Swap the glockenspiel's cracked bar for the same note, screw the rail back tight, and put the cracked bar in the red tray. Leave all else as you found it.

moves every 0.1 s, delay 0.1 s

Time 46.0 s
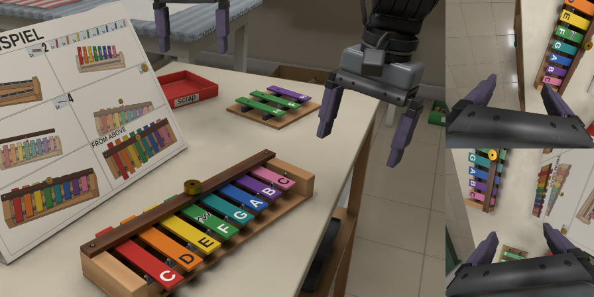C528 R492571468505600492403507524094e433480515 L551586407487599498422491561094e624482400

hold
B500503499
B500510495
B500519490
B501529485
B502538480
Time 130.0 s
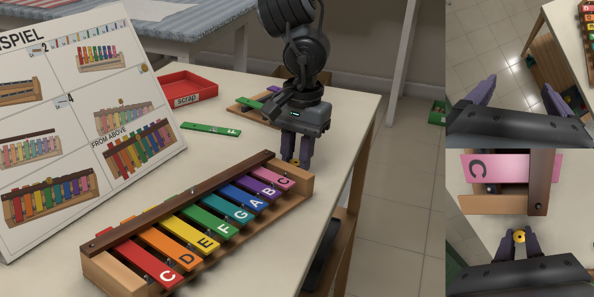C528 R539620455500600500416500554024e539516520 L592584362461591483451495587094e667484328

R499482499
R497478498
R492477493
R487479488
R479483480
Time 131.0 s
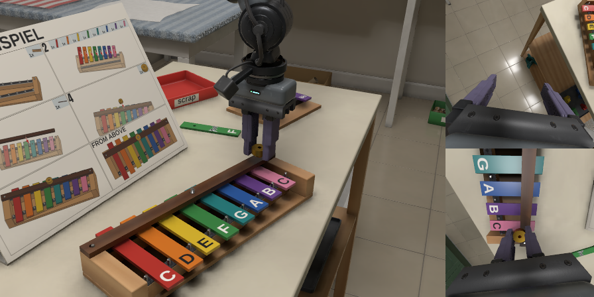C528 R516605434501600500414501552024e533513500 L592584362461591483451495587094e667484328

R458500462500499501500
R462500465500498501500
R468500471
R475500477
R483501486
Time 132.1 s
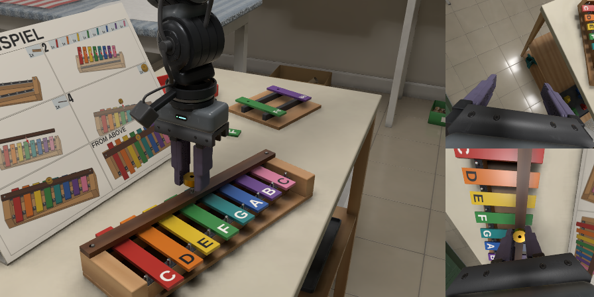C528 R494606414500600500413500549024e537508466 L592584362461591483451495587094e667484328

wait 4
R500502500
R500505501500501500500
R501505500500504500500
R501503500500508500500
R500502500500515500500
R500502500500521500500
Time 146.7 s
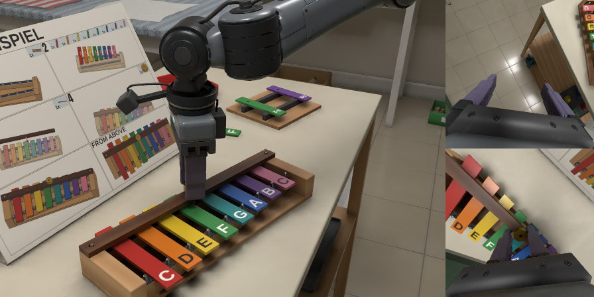C528 R494608414500600500477500597034e567535454 L592584362461591483451495587094e667484328

R500500501500492500500
R499499500500483500500
R499499500500467500500
R500500500500453500500
R501501501500448500500
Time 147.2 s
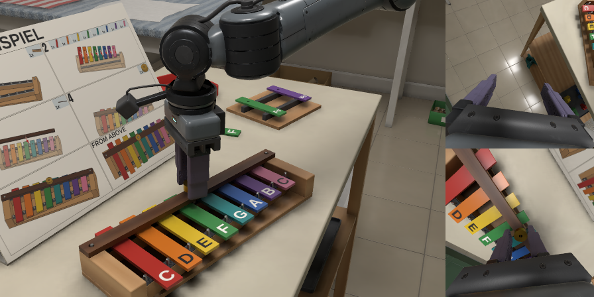C528 R494608414500600500443500582034e567538458 L592584362461591483451495587094e667484328

R500500500500447500500
R499500500500447500500
R500500500500447500500
R501500500500447500500
R500500500499447499500
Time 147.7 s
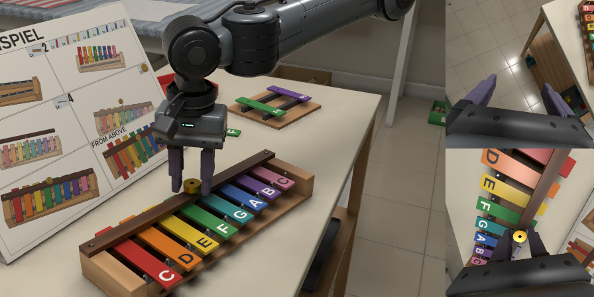C528 R494608414499600501400499494034e568542464 L592584362461591483451495587094e667484328

R500500500500447499500
R499499500500447500500
R500500500500447500500
R500501500500447499500
R500500500500447499500e490495505
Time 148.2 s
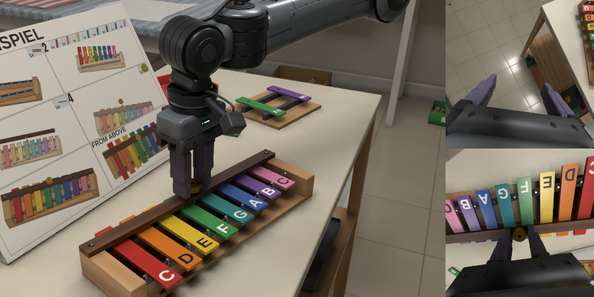C528 R494608415500600501452500412034e566542468 L592584362461591483451495587094e667484328

R499499500500447500500
R499499500500447500500
R501501500500447499500
R500500500500447499500
R499499500500447499500
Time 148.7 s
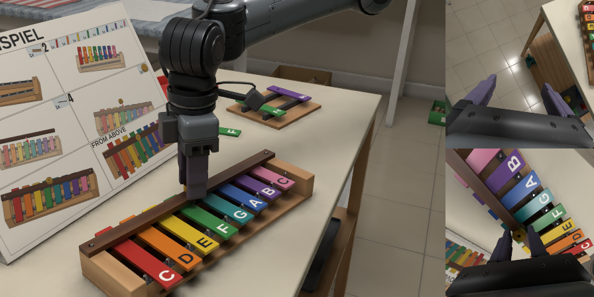C528 R494608415500600500550501413034e560539470 L592584362461591483451495587094e667484328

R499500500500447499500
R500500500500447500500
R501500500500447500500
R501500500500447499500
R499500500500447499500
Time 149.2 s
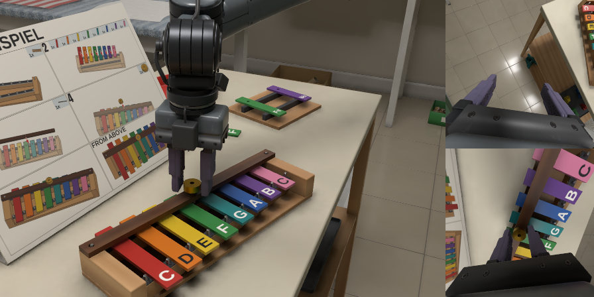C528 R494608414500600500600500497034e551531471 L592584362461591483451495587094e667484328

R499499500500447500500
R500500500500447500500
R500500501501447500500
R500500500500447500500
R500500500500447500500
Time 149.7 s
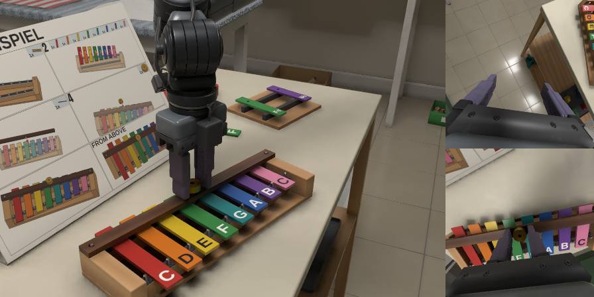C528 R494608415500600500555500584034e545523470 L592584362461591483451495587094e667484328

R500500500500447500500
R500499499500451500466
R500499500500467500500
R500500500500486500500
hold
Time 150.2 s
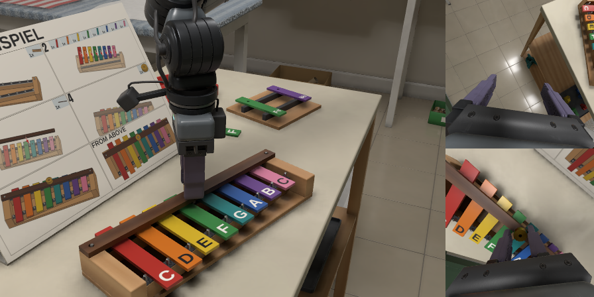C528 R494608415500600500478500598029e542520469 L592584362461591483451495587094e667484328

hold
R500500499500500500500
hold
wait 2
R501501499500508500500
R500502499500518500500
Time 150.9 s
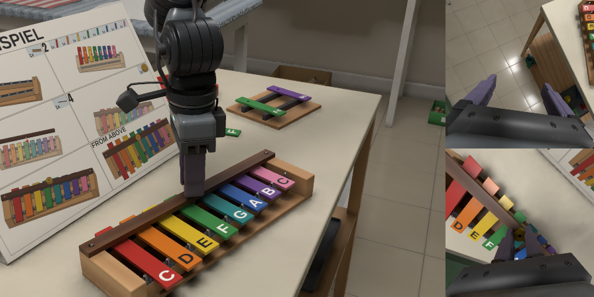C528 R494608415500600500478500598024e542520469 L592584362461591483451495587094e667484328

R501502499500533500500
R500502499500547500500
R501502499500553500500e508512502
R500502499500555500500
R500501499499555500500
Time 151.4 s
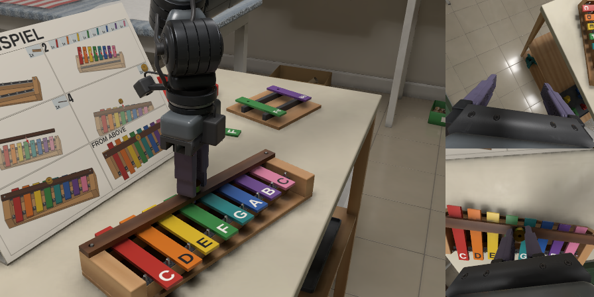C528 R494608415500600501560500580024e545524470 L592584362461591483451495587094e667484328

R500501499499555500500
R500501499499554500500
R500501499499554500500
R500501499499555501500
R500501499499555501500
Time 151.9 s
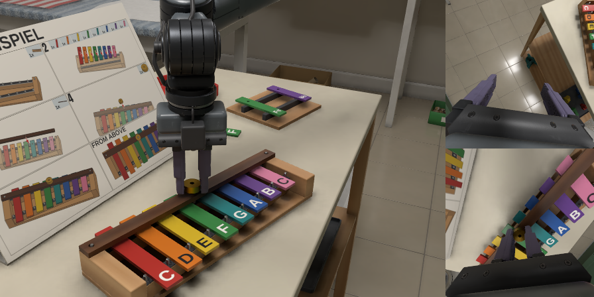C528 R494608415500600500600500490024e551531470 L592584362461591483451495587094e667484328

R500501499499555500500
R500501499499555500500
R500501499499555501500
R500501499500554501500
R500501499500555500500
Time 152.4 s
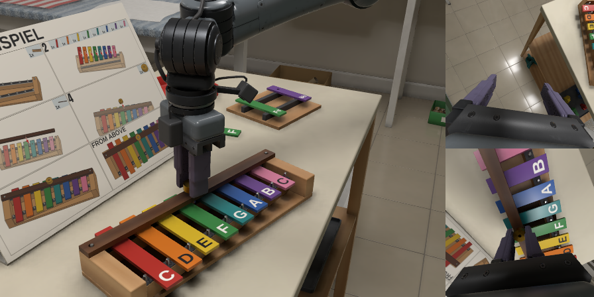C528 R494608415500600501544501410024e560539470 L592584362461591483451495587094e667484328

R500501499499555500500
R500501499499555500500
R500501499499554501500
R500501499499554501500
R500501499499555500500
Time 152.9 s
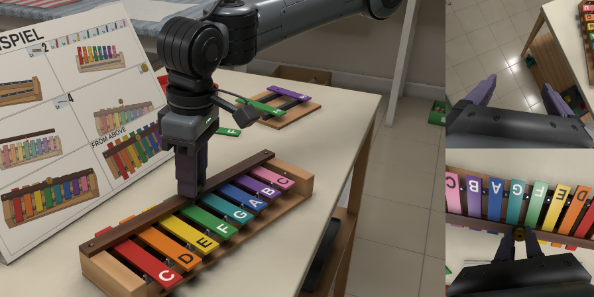C528 R494608415500600501455501411024e565542468 L592584362461591483451495587094e667484328

R500501499499555500500
R500501499499555501500
R500501499499554501500
R500500499499554501500
R500500499499555501500
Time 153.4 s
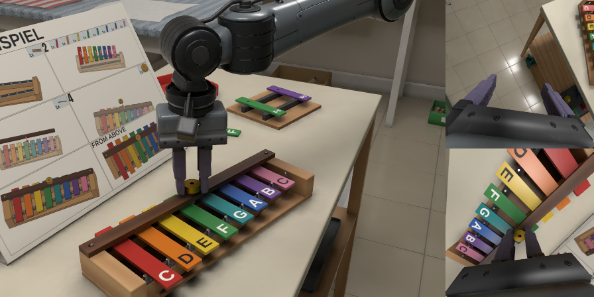C528 R494608415500600501400500503024e568541463 L592584362461591483451495587094e667484328

R500500499499555501500
R500500499499555501500e500493488
R500500499500554500500
R500500499500554500500
R500500499500551500510e498489485
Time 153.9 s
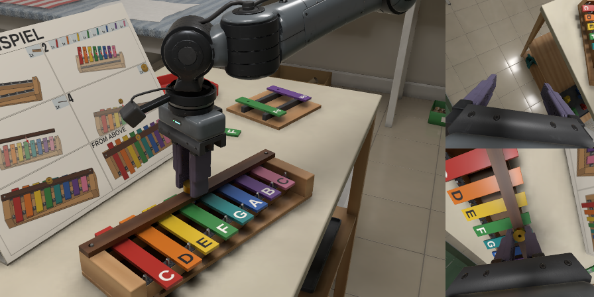C528 R494608415500600500450500587024e567536456 L592584362461591483451495587094e667484328

R500500499500532500500
R500500499500512500500
hold
hold
hold
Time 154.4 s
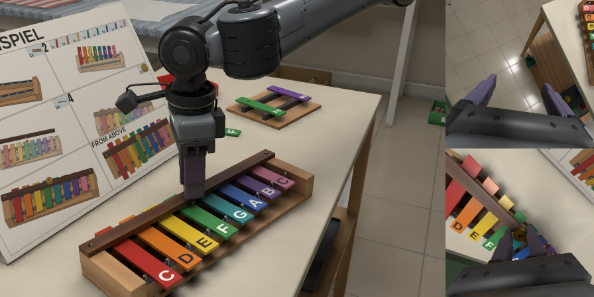C528 R494608414500600500477500597034e566534453 L592584362461591483451495587094e667484328

R501500500500499500500
R501500500500492500500
R500499500500483500500
R499499501500468500500
R499500501500454500500
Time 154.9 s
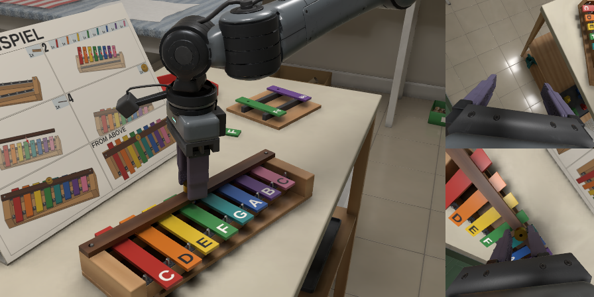C528 R494608414500600500451500587034e567536456 L592584362461591483451495587094e667484328

R500501501500448500500
R501500500500447500500
R500500500500446500500
R500500500499447500500
R500500500499447499500
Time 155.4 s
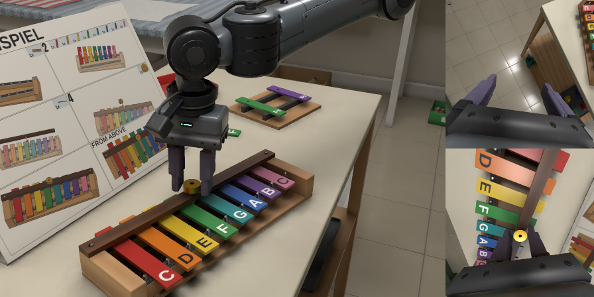C528 R494608414500600500400500505034e568541463 L592584362461591483451495587094e667484328

R500500500500447500500
R500500500500447500500
R500500500500447500500
R499500500500447500500
R500500500500447499500
